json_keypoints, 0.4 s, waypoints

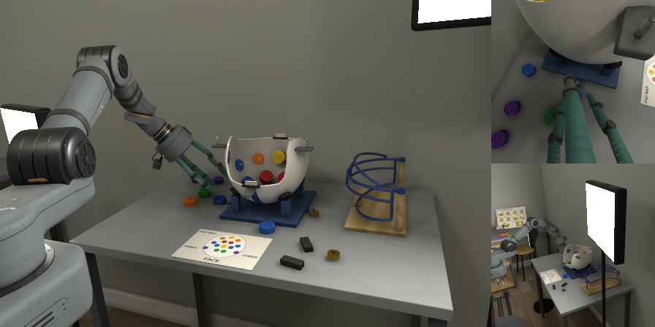R 734 20 72, 32 -56 -76, -57 -76 32, 61. Base. Camera -196 -488 437, 88 38 -29, 38 -92 -7
{"arm": {"points": [695.2, 87.3, 163.3, 756.8, 50.9, 58.7, 710.7, -10.9, 84.8]}, "base": [0.0, 0.0, 0.000]}

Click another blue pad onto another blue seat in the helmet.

{"arm": {"points": [701.9, 74.6, 122.9, 763.4, 38.4, 18.2, 717.5, -23.6, 44.4]}}
